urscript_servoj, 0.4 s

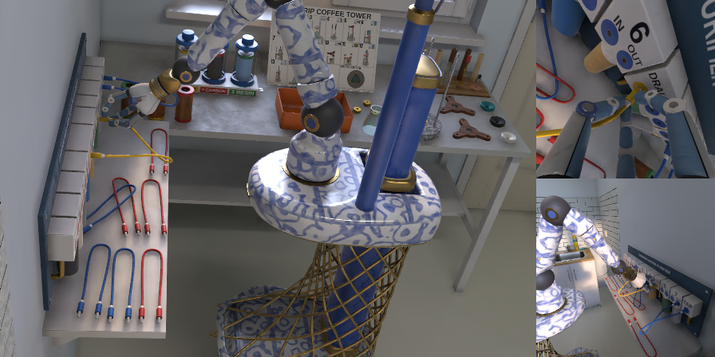R joints 43 27 27 124 -20 -15 58, 599 -129 187, 74 -1 -67, 33 -87 38, 11, tips 0 -10 147, 19 12 146, -7 5 147. Torso joints 561. Base. Camera 508 1518 1253, -17 -79 -59, -98 11 14
servoj([0.7545, 0.4766, 0.4745, 2.1598, -0.3440, -0.2538, 1.0043])
rq_move(235)
set_thumb([0.000, -0.010, 0.147])
set_index([0.019, 0.012, 0.146])
set_middle([-0.007, 0.005, 0.147])
set_torso([0.561])
set_base([0.000, 0.000, 0.0000])

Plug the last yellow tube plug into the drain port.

servoj([0.7401, 0.4958, 0.4673, 2.1284, -0.3382, -0.2376, 0.9999])
rq_move(255)
set_thumb([0.000, 0.008, 0.137])
set_index([-0.002, -0.002, 0.134])
set_middle([0.014, -0.008, 0.131])
set_base([0.000, 0.000, -0.0002])
